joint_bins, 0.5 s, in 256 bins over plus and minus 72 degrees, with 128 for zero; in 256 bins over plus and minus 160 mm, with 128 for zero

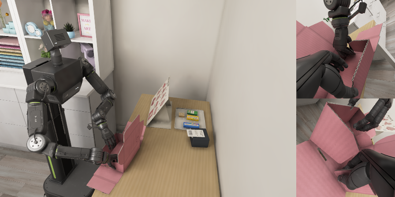R joints 29 45 -39 80 86 -55 -89, 544 -257 22, 37 -2 -93, 5 100 0, 0, tips 15 31 103, 18 41 105, 3 41 104, -11 42 101, -23 41 92. L joints 40 6 -77 96 4 -64 44, 449 -152 66, 22 -7 -97, -74 63 -21, 50, tips 13 -8 105, 18 -70 105, 3 -71 105, -10 -71 102, -24 -73 92. Torso joints 771. Base. Camera 945 -1017 979, -24 83 -50, 96 29 3

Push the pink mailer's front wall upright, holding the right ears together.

110 132 136 142 126 156 112 2 127 127 129 128 128 128 128 128 128 129 126 127 128 128 128 128 128 129 128 129 129 127 157 127 127 128 128 128 128 128 128 128 128 128 128 128 128 128 128 128 128 128
